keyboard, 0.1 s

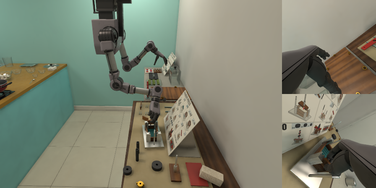R 84 691 1051, -34 94 -8, 16 -3 -99, 3, tips 15 36 124, 21 55 125, 5 53 125, -12 43 55, -28 41 51. L 198 452 1731, 0 100 0, -100 0 5, 96, tips 15 12 123, 26 -105 124, 5 -106 125, -16 -106 122, -40 -102 103. Base. Camera 788, 0 41 91, 100 0 0

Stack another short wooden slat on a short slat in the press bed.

R> f4 x3
